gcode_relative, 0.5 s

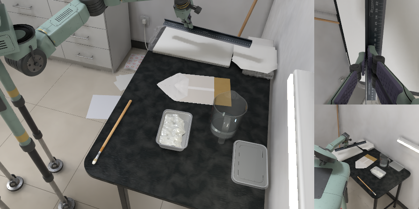R 980 39 140, 43 19 -88, -74 -48 -47, 3. Camera 296 -942 828, 31 60 -73, 89 -46 1

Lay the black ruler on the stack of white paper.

G91 G1 X-87.4 Y-40.4 Z63.8 A-3.8 B4.4 C4.1 S0.3
